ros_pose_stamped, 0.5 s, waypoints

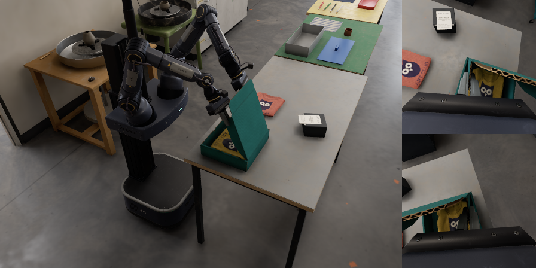R 573 -128 255, 55 -5 -83, -21 -98 -7, 3. L 577 109 254, 55 4 -84, 18 -98 7, 3. Base. Camera 1094 -1230 1221, -40 65 -65, 87 49 -4
right_pose: {position: {x: 0.5728, y: -0.1282, z: 0.2546}, orientation: {x: -0.951, y: 0.109, z: -0.288, w: 0.004}}
right_gripper: {position: 0.0026}
left_pose: {position: {x: 0.5774, y: 0.1095, z: 0.2543}, orientation: {x: 0.953, y: 0.095, z: 0.287, w: 0.010}}
left_gripper: {position: 0.0026}
base: {forward: 0.0000, left: 0.0000, turn_left: 0.000}

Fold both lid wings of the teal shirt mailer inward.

right_pose: {position: {x: 0.5428, y: -0.1268, z: 0.2327}, orientation: {x: -0.926, y: 0.108, z: -0.363, w: 0.012}}
right_gripper: {position: 0.0041}
left_pose: {position: {x: 0.5475, y: 0.1103, z: 0.2326}, orientation: {x: 0.926, y: 0.095, z: 0.364, w: 0.020}}
left_gripper: {position: 0.0041}
base: {forward: -0.0002, left: 0.0001, turn_left: 0.000}
